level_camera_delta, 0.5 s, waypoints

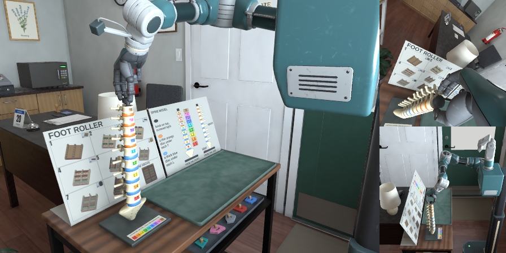R -174 118 739, 0 100 -1, -55 1 84, 33, tips 15 23 124, 24 71 125, 6 71 125, -10 40 66, -21 39 59. Base. Camera 522, 0 27 96, 100 1 0

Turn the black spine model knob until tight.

R501499502500385500501t500500500m500501499r500500500l500500500 B500500500
